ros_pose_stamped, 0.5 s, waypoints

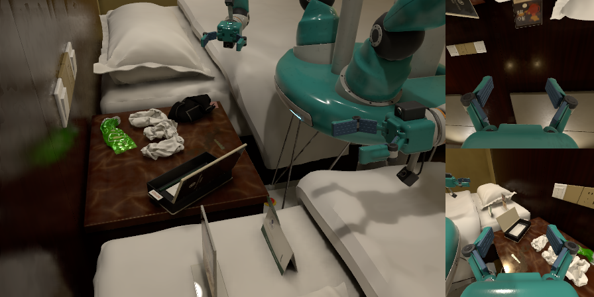R 374 -152 235, 49 87 -7, 87 -49 2, 96. L 310 450 268, 99 -10 -9, 11 98 16, 96. Camera 629 910 608, -20 -80 -56, -97 24 0
right_pose: {position: {x: 0.3736, y: -0.1520, z: 0.2353}, orientation: {x: -0.627, y: -0.376, z: -0.593, w: 0.337}}
right_gripper: {position: 0.0960}
left_pose: {position: {x: 0.3096, y: 0.4501, z: 0.2682}, orientation: {x: 0.096, y: 0.733, z: 0.021, w: 0.673}}
left_gripper: {position: 0.0960}

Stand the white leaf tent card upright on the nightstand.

left_pose: {position: {x: 0.3284, y: 0.4588, z: 0.2371}, orientation: {x: 0.247, y: 0.758, z: 0.001, w: 0.604}}
left_gripper: {position: 0.0825}
